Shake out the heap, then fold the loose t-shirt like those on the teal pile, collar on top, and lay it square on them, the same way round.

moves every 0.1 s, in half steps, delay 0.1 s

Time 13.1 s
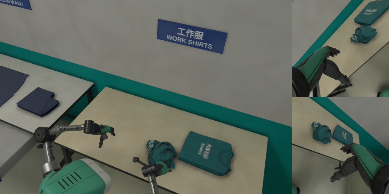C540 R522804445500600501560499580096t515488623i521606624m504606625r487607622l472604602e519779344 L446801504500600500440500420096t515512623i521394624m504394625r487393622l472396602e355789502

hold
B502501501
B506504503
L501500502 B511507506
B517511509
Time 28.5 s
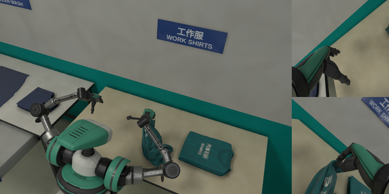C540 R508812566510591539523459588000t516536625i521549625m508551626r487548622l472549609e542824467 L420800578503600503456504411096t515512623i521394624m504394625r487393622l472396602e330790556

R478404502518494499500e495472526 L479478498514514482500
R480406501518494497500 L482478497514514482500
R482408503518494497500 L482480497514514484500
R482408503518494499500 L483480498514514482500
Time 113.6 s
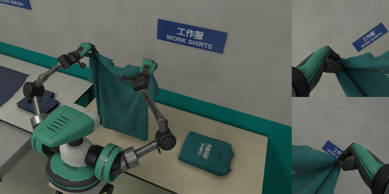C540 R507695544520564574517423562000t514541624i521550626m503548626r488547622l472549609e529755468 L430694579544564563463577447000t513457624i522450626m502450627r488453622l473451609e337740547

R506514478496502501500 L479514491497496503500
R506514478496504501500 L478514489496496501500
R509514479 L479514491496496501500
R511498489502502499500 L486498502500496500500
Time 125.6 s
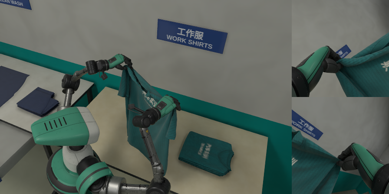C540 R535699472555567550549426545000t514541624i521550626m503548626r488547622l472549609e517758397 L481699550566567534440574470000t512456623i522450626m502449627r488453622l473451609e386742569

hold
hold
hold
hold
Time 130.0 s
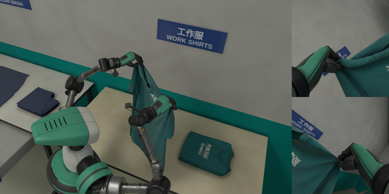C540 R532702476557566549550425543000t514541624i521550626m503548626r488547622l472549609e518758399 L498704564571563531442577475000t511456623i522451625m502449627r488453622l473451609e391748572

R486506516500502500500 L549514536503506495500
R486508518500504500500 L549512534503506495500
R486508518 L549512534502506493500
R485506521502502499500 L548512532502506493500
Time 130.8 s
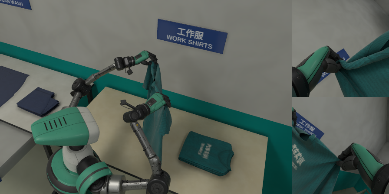C540 R526705484559566547551424541000t514541624i521551626m503548626r488547622l472549609e518756405 L519709578578558525445582481000t511456623i522451625m502449627r488453622l473451609e402753572

R483506528 L549510526502504493500
R485506527500502500500 L549510526503504495500
R485508529 L550512524503506495500
R488508530502502499500 L549512522503506495500
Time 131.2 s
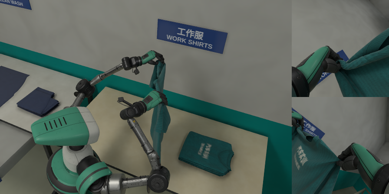C540 R523707490560565546552424540000t514541624i521551626m503548626r488547622l472549609e518755410 L530712583581555523448584484000t511456623i522451625m502449627r488453622l473451609e409754570

R486508531502504499500 L547512520502504493500
R486506531 L547510520500504494500
R484506533499502498500 L547508520500506494500
R485506535499502498500 L548508518503506495500
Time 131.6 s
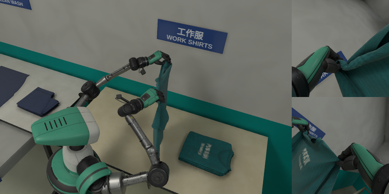C540 R520709497561565545552424539000t514541624i521551626m503548626r488547622l472549609e518753416 L541714587583552520450586487000t511456623i522451625m502449627r488453622l473451609e417755567

R485508535e494488524 L548510516503504495500
R487508537502502499500e494488522 L547508514503504495500
R489506534 L543508513502504493500
R491504521 L529508509
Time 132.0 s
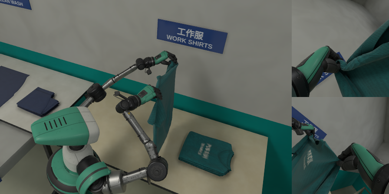C540 R518710504562564544552423538000t514541624i521551626m503548626r488547622l472549609e517751421 L551716591586549517452587490000t511456623i522451625m502449627r488453622l473451609e428755560

hold
L500496500502500499500
hold
L498498499
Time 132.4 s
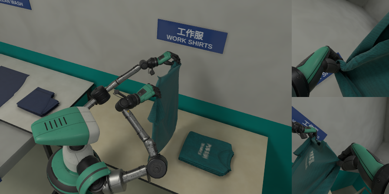C540 R517711507562564544552423538000t514541624i521551626m503548626r488547622l472549609e517751424 L555717592587547516454588491000t511456623i522451625m502449627r488453622l473451609e433755556

hold
R500500500
hold
hold
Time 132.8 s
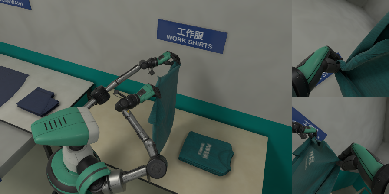C540 R517711507562564545552423537000t514541624i521551626m503548626r488547622l472549609e517751423 L555717592587547516454588492000t511456623i522451625m502448627r488453622l473451609e433755556

hold
hold
hold
hold
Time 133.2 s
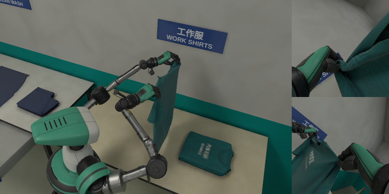C540 R517711507562564545552423538000t514541624i521551626m503548626r488547622l472549609e517751423 L555717592587547516454588492000t511456623i522451625m502448627r488453622l473451609e433755556

hold
hold
hold
hold
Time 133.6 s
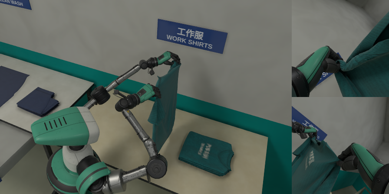C540 R517711507562564545552423538000t514541624i521551626m503548626r488547622l472549609e517751424 L555717592587547516454588492000t511456623i522451625m502448627r488453622l473451609e433755556

hold
hold
hold
hold
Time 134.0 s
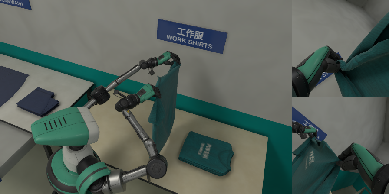C540 R517711507562564545552423538000t514541624i521551626m503548626r488547622l472549609e517751423 L555717592587547516454588492000t511456623i522451625m502448627r488453622l473451609e433755556

hold
hold
hold
hold
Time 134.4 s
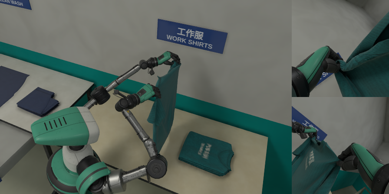C540 R517711507562564545552423538000t514541624i521551626m503548626r488547622l472549609e517751423 L555717592587547516454588492000t511456623i522451625m502448627r488453622l473451609e433755556

hold
hold
hold
hold
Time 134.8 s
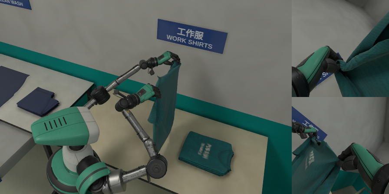C540 R517711507562564545552423538000t514541624i521551626m503548626r488547622l472549609e517751423 L555717592587547516454588492000t511456623i522451625m502448627r488453622l473451609e433755556

hold
hold
hold
hold
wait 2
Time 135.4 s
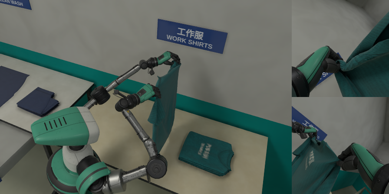C540 R517711507562564545552423538000t514541624i521551626m503548626r488547622l472549609e517751423 L555717592587547516454588492000t511456623i522451625m502448627r488453622l473451609e433755556

hold
hold
hold
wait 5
R483530507499500502500 L486530508499504504500
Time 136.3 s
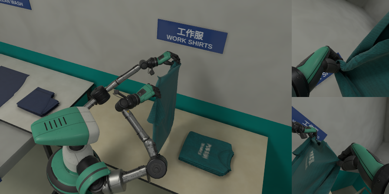C540 R517711507562564545552423538000t514541624i521551626m503548626r488547622l472549609e517751423 L555717592587547516454588492000t511456623i522451625m502448627r488453622l473451609e433755556

R467562515495500505500 L471562514498506509500
R458580522494498508500 L465578522498508509500e450550553
R458578522496498507500 L465578522498510509500e451544542
R460578519496498507500 L466578520499510511500
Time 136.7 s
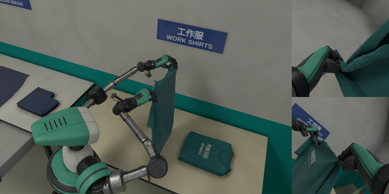C540 R511722510560567544554426540000t514541624i521551626m503548626r488547622l472549609e517754426 L551727594585551513450586493000t511456623i522451625m502448627r488453622l473451609e427762563

R461574515493498506500 L465574516499510511500
R461576515493498506500e501518520 L464576514499510511500
R461578517494498508500e501516518 L467578515498508509500
R471580514494500510500e500506506 L475578513498506509500
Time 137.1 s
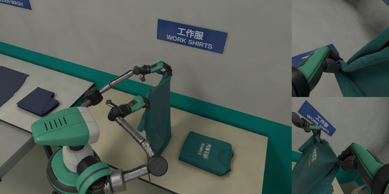C540 R503739514556571542557430543000t514541624i521551626m503548626r488547622l472549609e518759431 L544744598582557507443582495000t511456623i522451625m502448628r488453622l473451609e418771570

R480584510492500510500e500498494 L486584508500506508500
R487580506492502508500e499488490 L490580503500504508500
R490580503492502510500e499488490 L492580502500504508500
R488582503492502510500e502504499 L490580503500504508500
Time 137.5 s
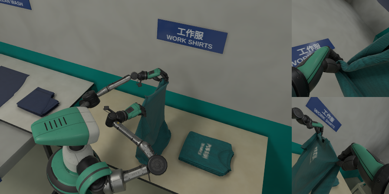C540 R498756517552576539561435546000t514541624i521551626m503548626r488547622l472549609e518759430 L540761600579561504439579497000t511456623i522451625m502448628r488453622l473451609e413779573

R485582504492502510500e503520512 L490582503500504508500
R485582506492502510500e501532518 L489580505500504508500
R488582508494502510500e501534518 L491580507500504508500
R489582507494502508500e502536516 L493576504500504506500
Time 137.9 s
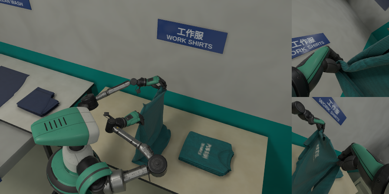C540 R495774518547582534566442548000t515541624i521551626m503548626r488547622l472549609e518763432 L537778601575566502434575499000t511456623i522451625m502448628r488453622l473451609e410787573

R486584504492502508500e501538518 L492582502498504509500
R486582504492502510500e497536519 L490580503500502508500
R487582506494502510500e498534515 L490578503500502508500
R488582508494502510500 L491578505500504508500
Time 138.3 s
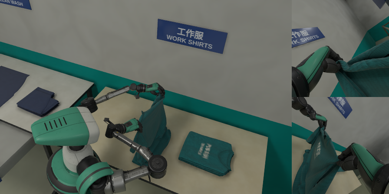C540 R493792519542586529571449549000t515541624i521551626m503548626r488547622l472549609e518770436 L536795602572570500430572500000t511456623i522451625m502448628r488453622l473451609e408794572

R485582506492502510500 L491578505500504506500
R487582506492502508500 L490580503500504506500
R487582506494502508500e494536514 L490580503500502508500
R487582506494502510500e493534512 L490578503500502508500
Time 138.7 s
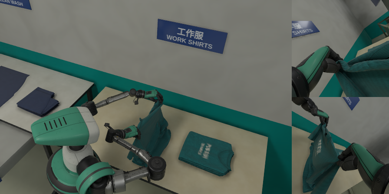C540 R490810520536590525574456550000t515541624i521551626m503549626r488547622l472549609e517779439 L533812603568573498427568502000t511456623i522451625m502448628r488453622l473451609e408801570

R489576505494502510500e492534510 L491574505500504508500
R493548504 L494546502
R496516501 L498516501
L500500500
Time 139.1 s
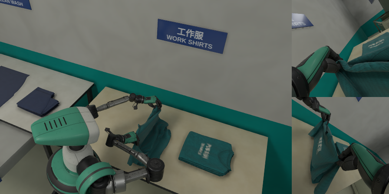C540 R488826521532593521577462551000t515541624i521551626m503549626r488547622l472549609e516785441 L532827603564577497423564504000t511456623i522451625m502448628r488453622l473451609e409805568

hold
hold
hold
R502498499
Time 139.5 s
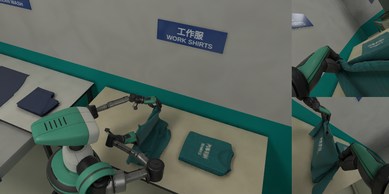C540 R487826521532593521577462551000t515541624i521551626m503549626r488547622l472549609e516785441 L532827603564577497423564504000t511456623i522451625m502448628r488453622l473451609e410805567

L502500499
hold
hold
hold
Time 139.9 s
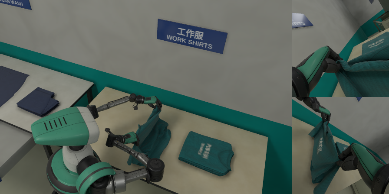C540 R487826521532593521577462551000t515541624i521551626m503549626r488547622l472549609e516785441 L532827603564577497423564504000t511456623i522451625m502448628r488453622l473451609e410805567

hold
hold
hold
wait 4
B498504499
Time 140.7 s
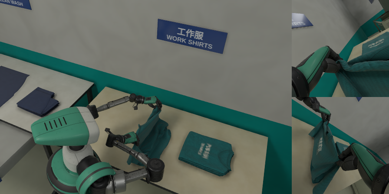C540 R487826521532593521577462551000t515541624i521551626m503549626r488547622l472549609e516785441 L532827603564577497423564504000t511456623i522451625m502448628r488453622l473451609e410805567

B494509499
B491515500
B488521501
B485526500
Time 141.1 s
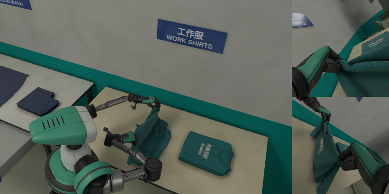C540 R483826523531593521577462551000t515541624i521551626m503549626r488547622l472549609e512785443 L528827605564577497423564504000t511456623i522451625m502448628r488453622l473451609e406805569

B482530500
B480535501
B477538501
B476541500
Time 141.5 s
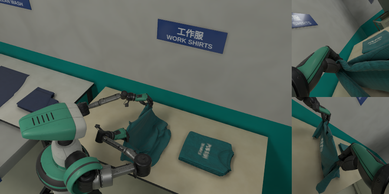C540 R469826530531593521577462551000t515541624i521551626m503549626r488547622l472549609e499785449 L513827612564577497423564504000t511456623i522451625m502448628r488453622l473451609e393805575

B475543500
L498498501 B474544501
B473544501
B474544500
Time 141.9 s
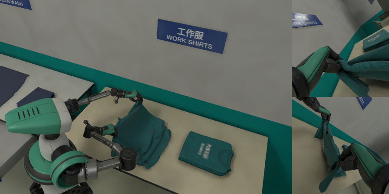C540 R449826539532593521577462551000t515541624i521551626m503549626r488547622l472549609e480785458 L493827621564577497423564503000t511456623i522451625m502448628r488453622l473451609e374805584

B475543500
B476541501
B477538501
B480535500
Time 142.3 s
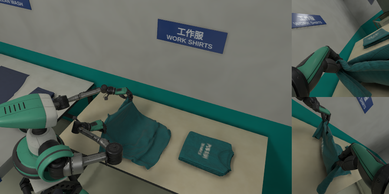C540 R430826548532593521577462551000t515541624i521551626m503549626r488547622l472549609e461785466 L474827630564577497423564503000t511456623i522451625m502448628r488453622l473451609e354805592

B482530500
B485525500
B488520500
B492515500
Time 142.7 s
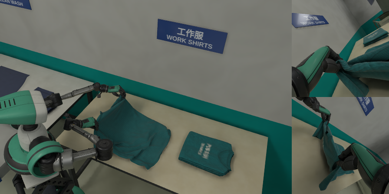C540 R417826553532592521577462551000t515541624i521551626m503549626r488547622l472549609e447785473 L461827635564577497423564503000t511456623i522451625m502448628r488453622l473451609e341805598

B495509501
hold
B499501500
B499501500
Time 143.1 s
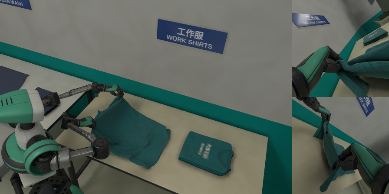C540 R413826555532593521577462551000t515541624i521551626m503549626r488547622l472549609e443785475 L457827637564577497423564503000t511456623i522451625m502448628r488453622l473451609e336805601

B499502500
B498503500
B497504500
B497505500
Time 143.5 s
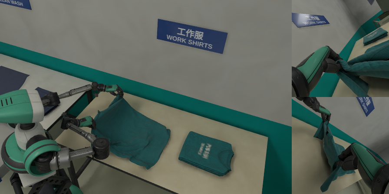C540 R413826555531593521577462551000t515541624i521551626m503549626r488547622l472549609e442785475 L457827637564577497423564503000t511456623i522451625m502448628r488453622l473451609e335805601

B497506500
B497507500
B496507500
B495507500
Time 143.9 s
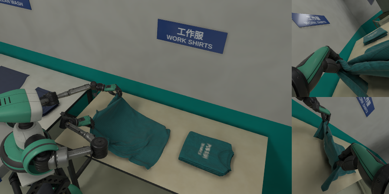C540 R410826557531593521577462551000t515541624i521551626m503549626r488547622l472549609e439785477 L454827639564577497423564503000t511456623i522451625m502448628r488453622l473451609e332805602

B495508500
B495509500
B495509500
B495509500
